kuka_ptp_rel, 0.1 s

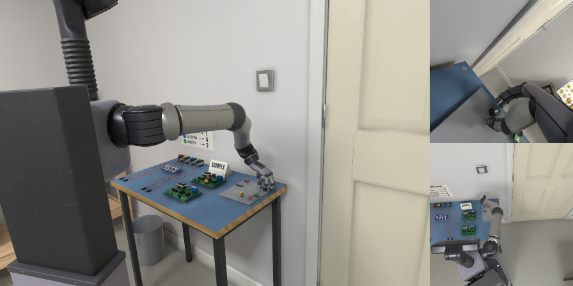R joints 90 43 48 61 84 80 -42, 505 -409 23, -1 0 -100, -42 -91 0, 28, tips 12 19 104, 20 59 105, 5 60 105, -9 34 55. Torso joints 747. Base. Camera -525 -531 495, 92 29 -25, 28 -96 -7

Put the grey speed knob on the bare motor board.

GRIP(26.1)
SET_thumb({thumb_x -0.2, thumb_y 1.6, thumb_z -0.1})
SET_index({index_x -0.1, index_y -1.7, index_z 0.0})
SET_middle({middle_x -0.1, middle_y -2.3, middle_z -0.1})
